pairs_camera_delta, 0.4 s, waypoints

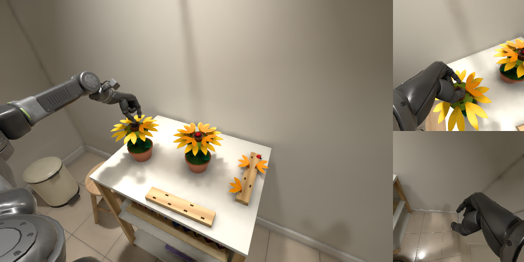R 529 176 364, -13 66 74, 75 -42 51, 17, tips 15 25 125, 15 69 126, 7 44 74, -10 41 66, -21 39 59. L -246 -54 753, 31 81 50, -36 59 -72, 9, tips 16 -30 124, 15 -64 125, 6 -44 74, -10 -40 66, -22 -39 59. Base. Head 30 39. Camera 1465, 0 -77 -63

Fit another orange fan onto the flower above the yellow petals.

R: position x=+0 y=+0 z=+0 rotation rx=+0.0 ry=-0.1 rz=+0.1 grip=+1 thumb thumb_x=+0 thumb_y=+0 thumb_z=+0 index index_x=+0 index_y=+0 index_z=+0 middle middle_x=+0 middle_y=+0 middle_z=+0 ring ring_x=+0 ring_y=+0 ring_z=+0 little little_x=+0 little_y=+0 little_z=+0 | L: position x=+0 y=+0 z=+0 grip=+25 thumb thumb_x=+48 thumb_y=-67 thumb_z=-45 index index_x=+6 index_y=-76 index_z=-25 middle middle_x=-6 middle_y=-108 middle_z=+30 ring ring_x=-7 ring_y=-95 ring_z=+41 little little_x=-18 little_y=-63 little_z=+41 | base forward=+0 left=+0 turn_left=+0.0
